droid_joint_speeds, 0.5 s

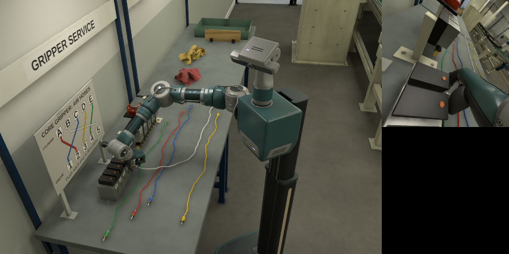R joints 87 44 -117 72 -90 99 -7, 508 -364 50, 2 -3 -100, -81 -58 1, 30, tips 15 24 124, 24 69 125, 6 69 125, -10 40 65, -21 39 59. Torso joints 765. Base. Camera 723 897 1164, -31 -75 -58, -91 41 -4

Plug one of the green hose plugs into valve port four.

[0.13, 0.09, -0.05, 0.29, -0.01, 0.05, 0.09, 0.70, 0.000, 0.000, 0.000, 0.000, 0.000, 0.000, 0.000, 0.000, 0.000, 0.000, 0.000, 0.000, 0.000, 0.000, 0.000, 0.003, 0.000, 0.000, 0.000]
